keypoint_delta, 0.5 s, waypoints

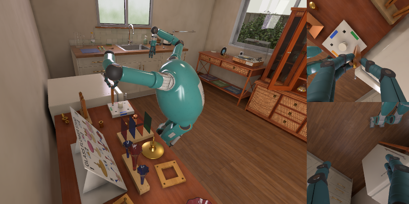R 25 407 1655, 0 100 0, -27 0 -96, 126, tips 0 -75 146, 12 74 147, -12 74 147. L -284 534 1105, 0 100 0, -95 0 33, 14, tips 0 15 145, 12 -16 147, -12 -17 146. Base. Camera 737, 4 51 86, 100 -8 0

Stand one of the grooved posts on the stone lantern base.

R500500500i500500500m500500500 L492502500520500495494499505t500488495i500510496m500509497 B500500500
